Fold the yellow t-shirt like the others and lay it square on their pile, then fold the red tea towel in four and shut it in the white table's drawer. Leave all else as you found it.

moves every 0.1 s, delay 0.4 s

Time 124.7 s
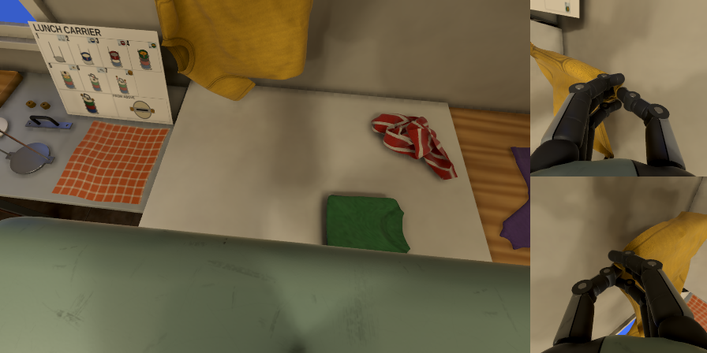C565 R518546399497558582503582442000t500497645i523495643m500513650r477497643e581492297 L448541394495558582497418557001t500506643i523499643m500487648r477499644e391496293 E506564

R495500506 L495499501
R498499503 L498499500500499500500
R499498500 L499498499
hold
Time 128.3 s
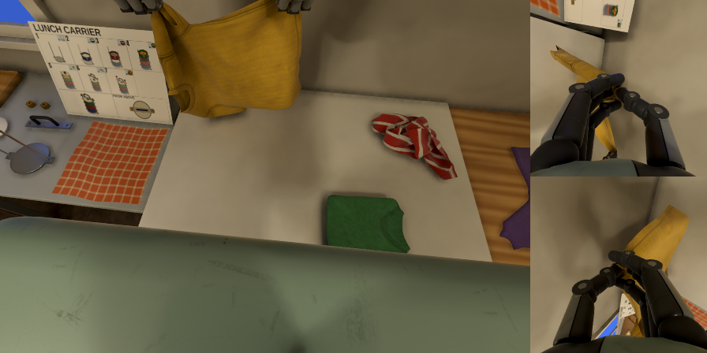C565 R514569386494573568505568427000t500497644i523495643m500513651r477497643e581497301 L444562376495577564496436577001t500505643i523499643m500487648r477499644e386500292 E506564

R506524471491502499500 L506521475490502500500i500501500e502502505
R507524471491501499500 L506521475489502500500t500490495
R507524472491501499500 L506520476489502500500
R507524472491502500500 L506521476490502500500
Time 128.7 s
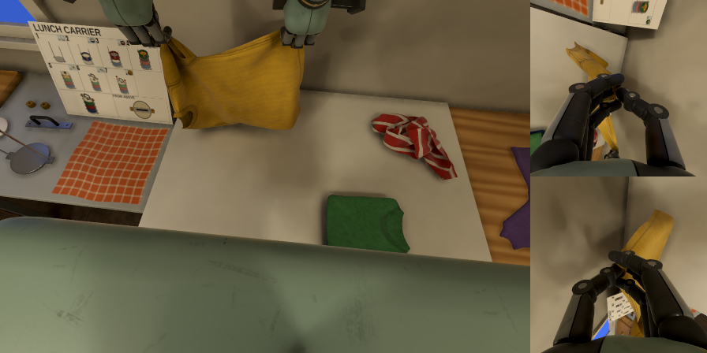C565 R517580374496581558504558419000t500497644i523495643m500513651r477497643e584499302 L447572365497586551498449586001t500505643i523499643m500487648r477499644e386501293 E506564

R506523473491502500500 L506520477490502499500
R506521473492502500500e502507503 L506519477490503499500
R505521473493502500500e502507503 L506519477491503500500
R505521474493501500500e503509504 L505519477492502501500
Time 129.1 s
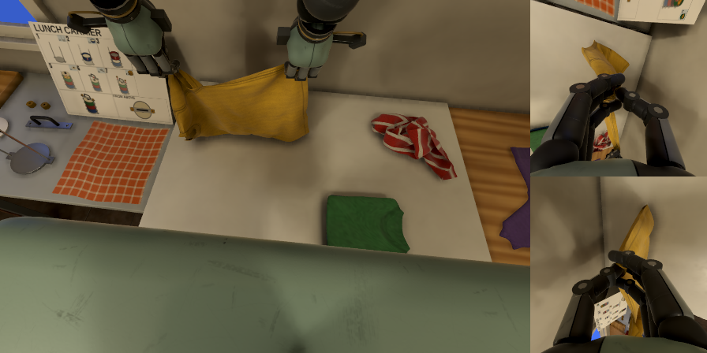C565 R520591362499588547502547412000t500497644i523495643m500513651r477497643e586502303 L449582355498593537500463593000t500505643i523499643m500487649r477499644e387502295 E506564

R506521474493501500500 L506519477493502500500
R506520475494502500500 L506518478493502500500r500501500
R506520474494502500500 L505518478492503500500
R506519475494502500500 L505518478492503500500m500516494e506504508
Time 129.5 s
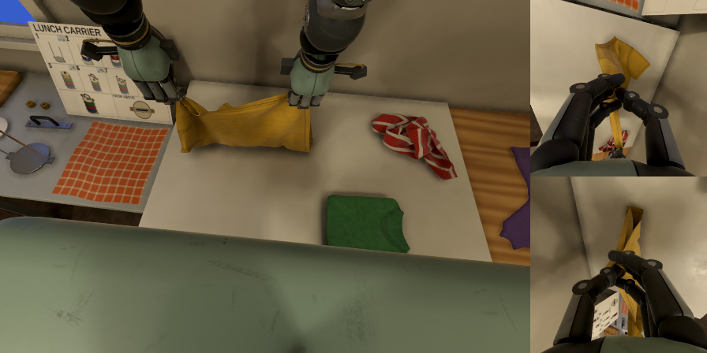C565 R522601350500593536499536407000t500497644i523495643m500513651r477497643e587505304 L452591345500597524504476597000t500504643i523500643m500486649r477499644e387505297 E506564

R505519476494502500500 L505517479493502500500
R505520476494502500500 L506517479493502501500
R506520476494502500500 L505518479493503501500
R506519476494501501500 L505518480493503500500
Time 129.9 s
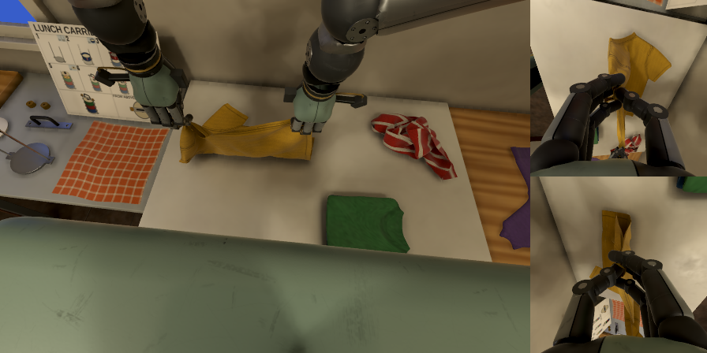C565 R524611339501596527497527404000t500497644i523495643m500513651r477497643e589509306 L454600335500599513508487599000t500504642i523500643m500486649r477500644e388508300 E506564

R505519476494501501500e503511503 L505518480493502500500
R505520475494502500500 L505518480492502500500
R505520475494502500500 L505518481492502500500
R504521476494502501500 L505519482493502500500
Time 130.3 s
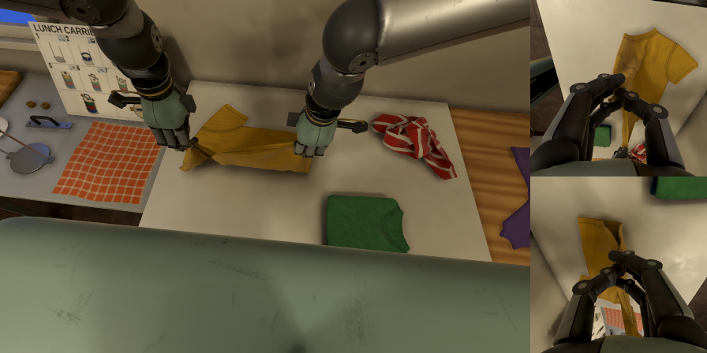C565 R526620329501598519494519402000t500497644i523495643m500513651r477497643e590514308 L456609326499600502511498599000t500504642i523500643m500486649r477500644e390510304 E506564

R505522476495502500500 L505520482494502500500
R505522476496501500500 L505521482496502500500e509510511
R505522476 L505522482
R505523476498500500500 L504522482500501500500
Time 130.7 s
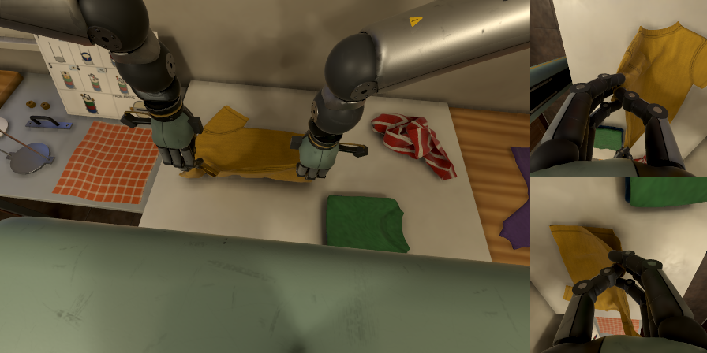C565 R528629318501600510492510401000t500498644i523495643m500513651r477497643e592520310 L458617318499600490514510598000t500504642i523500643m500486649r477500644e393514309 E506564

R504523476498500500500 L504521484
R504522478498500501500 L503520486e505520509
R504519481 L503517488e502524508
R503515485499500500500 L503514490e502520506
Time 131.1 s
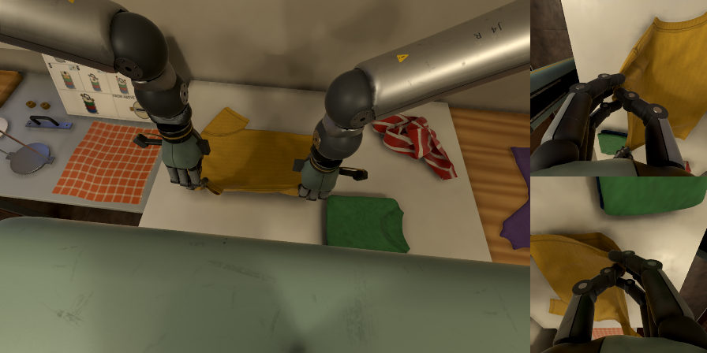C565 R530639308501600504490504401000t500498644i523495643m500513651r477497643e592528312 L460627310499599484517516597000t500504642i523500643m500486649r477500644e396519314 E506564

R502512488 L502511492501501500500
R501508491e497505502 L501508494
R501505494499500500500 L501504496
R501502497 L501502498
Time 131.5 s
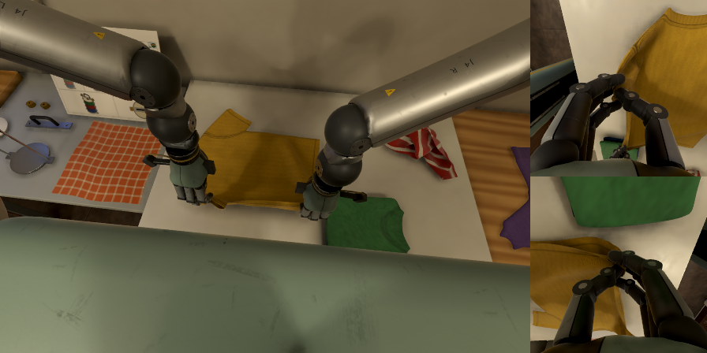C565 R532649299500600501490501400000t500498644i523495643m500513651r477497643e592537314 L461636305499599484518516597000t500504642i523500643m500486649r477500644e398528318 E506564

hold
hold
hold
hold
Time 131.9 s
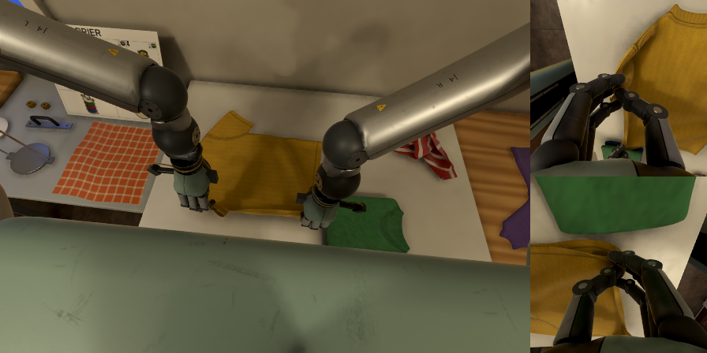C565 R533653296500600500490500400000t500498644i523495643m500513651r477497643e591540315 L462640302499599485518515597000t500504642i523500643m500486649r477500644e400531320 E506564

hold
R499500500 L499500499
hold
hold
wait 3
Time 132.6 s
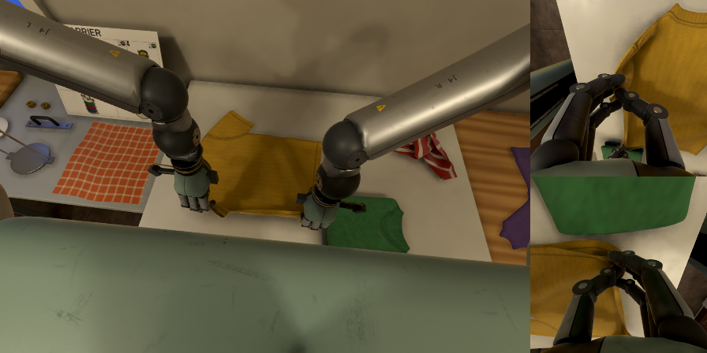C565 R533654296500600500490500400000t500498644i523495643m500513651r477497643e591540315 L462640302499599485518515597000t500504642i523500643m500486649r477500644e400532320 E506564

R500499500 L501498501
R500499501498500500500 L501497502499500500500
R501498503496500501500 L501496504498501500500
R501498504495501501500 L501496505498501500500
R501498505494501501500 L501495507497501500500
R501497506492500501500 L501495510496501500500
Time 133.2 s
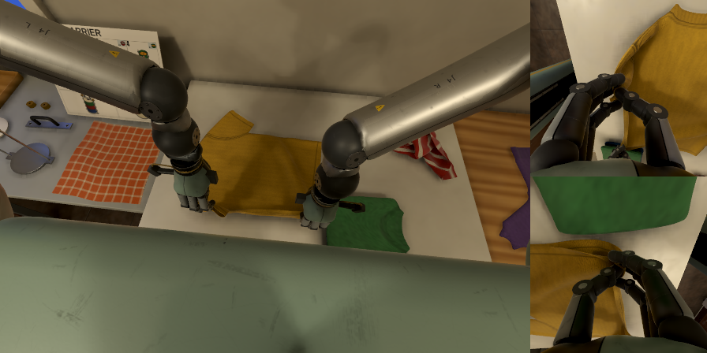C565 R532654296500600500490500400000t500498644i523495643m500513651r477497643e590540315 L461640303499599485518515597000t500504642i523500643m500486649r477500644e400532320 E506564

R501497508491500501500 L502495512496502500500
R501498509490500501500 L502496513495502500500
R501499509489501502500 L502498514495502500500
R501499508489501502500 L502499514495502500500
